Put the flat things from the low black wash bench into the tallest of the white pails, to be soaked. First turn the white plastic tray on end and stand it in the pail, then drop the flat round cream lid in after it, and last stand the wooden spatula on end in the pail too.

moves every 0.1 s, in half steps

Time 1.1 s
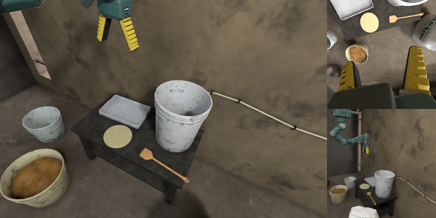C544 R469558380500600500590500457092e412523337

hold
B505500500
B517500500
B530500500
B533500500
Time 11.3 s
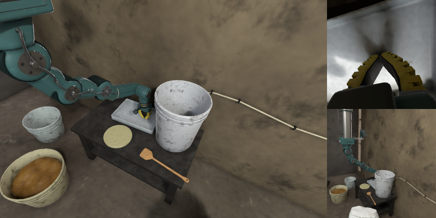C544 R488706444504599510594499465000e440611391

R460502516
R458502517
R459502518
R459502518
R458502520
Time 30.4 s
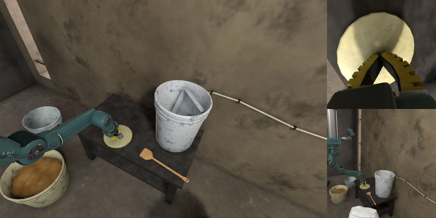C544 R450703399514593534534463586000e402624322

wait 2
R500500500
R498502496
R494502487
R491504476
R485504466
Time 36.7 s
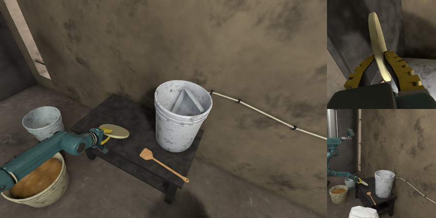C544 R444681384531560574523420555009e386621283

hold
B501500500
B510500500
B524500500
R504498509 B538500500
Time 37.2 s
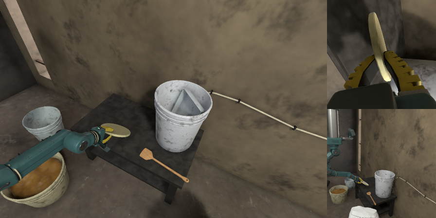C544 R447681389531560574523420555009e388621287

B544500500
B539500501
B525500501
hold
hold
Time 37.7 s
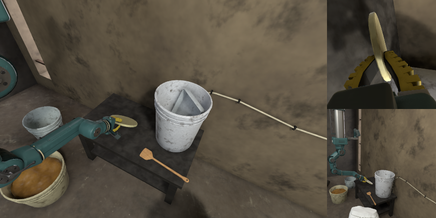C544 R454681403531560574523420555009e395621302

hold
hold
hold
hold
hold
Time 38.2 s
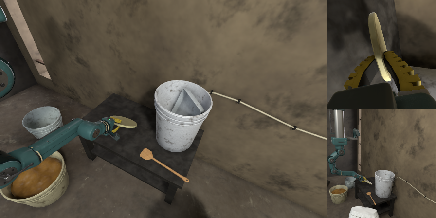C544 R453681402531560574523420555009e395621301

hold
hold
R506474501499504502500
R513444501495508504500
R521410503493514508500
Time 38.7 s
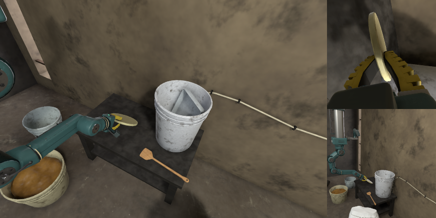C544 R455673402532562571527422556009e395620301

R527388506492518509500e504492514
R530376508490518510500e510498527
R531374506490518510500
R531372506490520510500
R529374505490520510500
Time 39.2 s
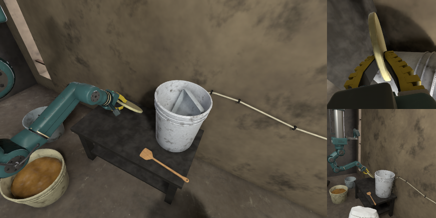C544 R463640404538571560544430556009e398618309

R529374505490520510500
R529374505490518510500
R531374506490518510500
R532374505490520510500
R539384504489520512500
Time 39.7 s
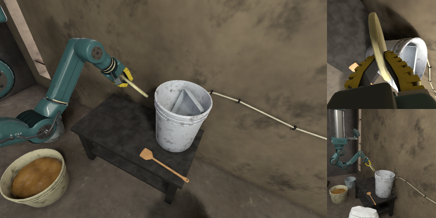C544 R471606405540579546560439553009e409611333

R548398505491520511500
R562414501491520511500
R573430498490520510500
R589448498491518508500
R600462498491518508500
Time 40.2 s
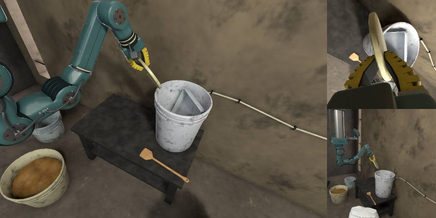C544 R490587405538587531574452546009e426592355

R610476497491520508500
R615484497492520507500
R618490496492520507500
R618494496492520507500
R603508497492518507500
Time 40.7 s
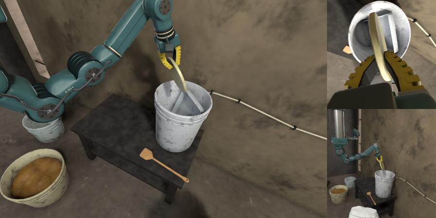C544 R521584404533593515586464535009e446573365

R581530500491514504500
R547566502489510503500
R520594502490506501500
R502612504488504500500
R495618504487504502500
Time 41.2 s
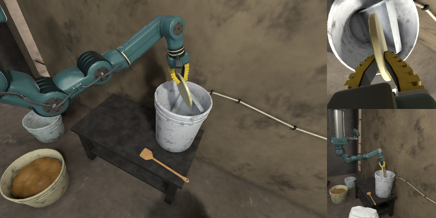C544 R530605404530595502590471532009e452574367

R495618504487504502500
R495616504489502503500
R496610502490502501500
R497604501493502500500
R499594502496502500500e495524504
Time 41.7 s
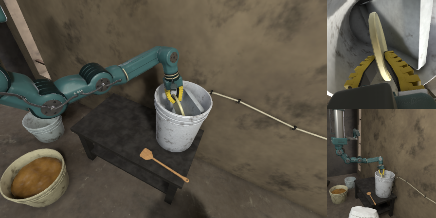C544 R529635405528596493592476532009e450585369

R499588502e500520504
R499580502498500499500
R499576502
R499558502
R500544500501500498529
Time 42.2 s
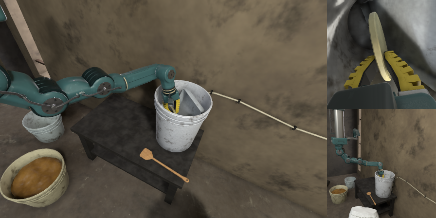C544 R528654405528596491592476532010e450590370

R500522500
R500508500
hold
hold
hold
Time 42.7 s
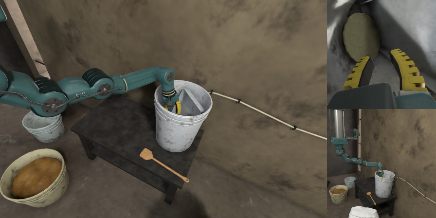C544 R529656405529595491591475532036e450591370

hold
R500480500
R500456500502498501500e499502495
R503430499e498494496
R502414497499500502500e503480499
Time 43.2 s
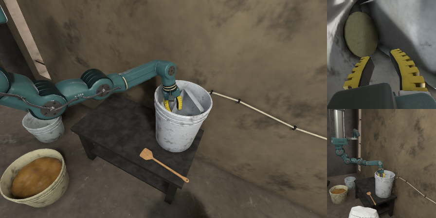C544 R529645405529595493591475533036e450591369

R503398499500502500500
R500396500501502498500
R495396497501504498500
R489402491502504497492
R472426477503506495500
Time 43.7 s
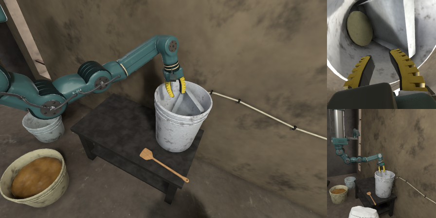C544 R527618404532595494591471530031e449583369

R448456458504508493485
R427484442504510493500
R416502433505510491488
R414512429505510491500
R412514428505510491486
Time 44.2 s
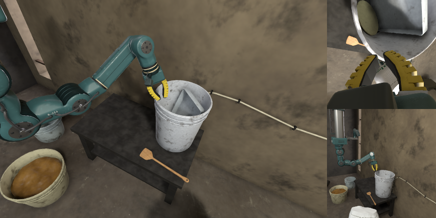C544 R507615387539592497590462520010e433598355

R420524435504510493500
R433536445506510494500
R450554459504508493500
R466568471504508493500
R483586486503508495500
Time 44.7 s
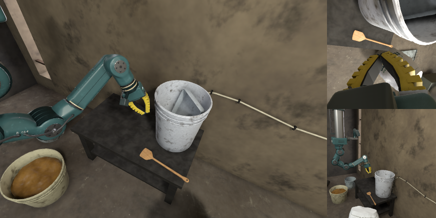C544 R493628376546589498588454511000e416611338

R499598497503506495500
R512610507503506495500
R516616512504504493500
R520618514506504494500
R520618514506504494500
